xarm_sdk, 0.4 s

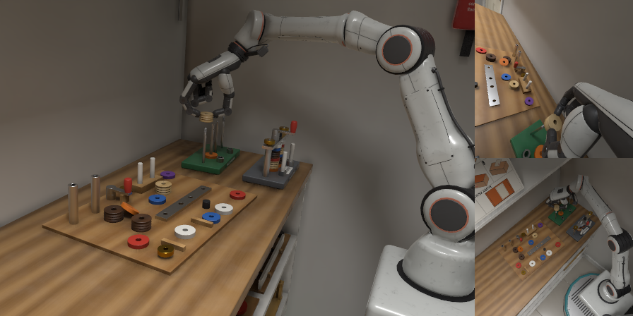R 720 -61 1015, 0 0 -100, 78 63 0, 19, tips 24 39 154, 24 94 156, 9 64 89, -14 61 79, -31 59 72. Base. Camera 168 930 1276, 39 -87 -31, -90 -43 9
arm.set_servo_cartesian([719.9, -61.1, 1015.5, 179.9, 0.2, 129.0])
arm.set_gripper_position(117)
arm.move_thumb(24.0, 38.9, 154.3)
arm.move_index(24.2, 94.1, 156.1)
arm.move_middle(8.9, 63.9, 88.6)
arm.move_ring(-14.1, 61.1, 79.5)
arm.move_little(-31.0, 59.2, 72.0)
base.move(0.0, 0.0, 0.0)

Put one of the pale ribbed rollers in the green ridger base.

arm.set_servo_cartesian([727.7, -117.8, 1007.7, 180.2, -0.2, 135.5])
arm.set_gripper_position(21)
arm.move_thumb(24.6, 44.0, 152.9)
arm.move_index(25.2, 88.7, 154.3)
arm.move_middle(8.9, 63.4, 88.9)
arm.move_ring(-14.6, 60.8, 79.6)
arm.move_little(-30.4, 59.0, 72.6)
base.move(0.0, 0.1, 0.0)
